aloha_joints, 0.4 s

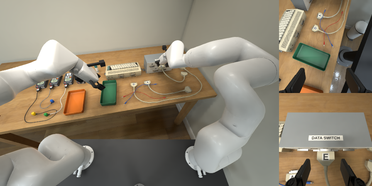R joints 22 20 -9 113 5 16 -1, 691 -185 136, 51 10 -85, 19 -98 0, 70. L joints 29 -38 -20 146 10 54 -57, 403 228 238, 19 -40 -90, -89 -46 2, 89. Camera -28 0 718, 59 0 -80, 0 -100 0
[0.499, -0.661, -0.355, 2.557, 0.181, 0.949, -0.988, 1.00, 0.376, 0.358, -0.150, 1.967, 0.086, 0.272, -0.021, 0.79]

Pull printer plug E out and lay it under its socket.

[0.499, -0.661, -0.355, 2.557, 0.181, 0.950, -0.988, 1.00, 0.354, 0.453, -0.131, 1.914, 0.103, 0.219, -0.032, 0.79]
